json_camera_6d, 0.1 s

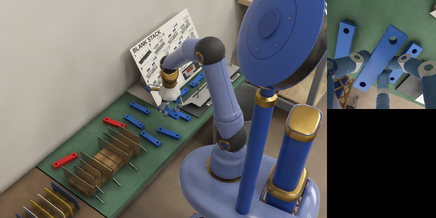R 26 5 1861, 1 71 70, 60 -57 56, 21, tips 0 -25 147, 11 10 144, -11 10 143. Base. Camera 1379, -1 -72 -70
{"arm": {"position": [0.026, 0.005, 1.861], "rotation": [-0.802, -0.414, 0.431, 0.597, -0.570, 0.565], "gripper": 0.021, "thumb": [0.000, -0.025, 0.147], "index": [0.011, 0.010, 0.144], "middle": [-0.011, 0.010, 0.143]}, "base": [0.000, 0.000, 0.000]}

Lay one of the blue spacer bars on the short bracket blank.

{"arm": {"position": [0.035, -0.029, 1.844], "rotation": [-0.875, -0.327, 0.356, 0.483, -0.616, 0.622], "gripper": 0.005, "thumb": [0.000, -0.013, 0.142], "index": [0.011, 0.001, 0.142], "middle": [-0.012, 0.002, 0.141]}, "base": [0.000, 0.000, 0.000]}
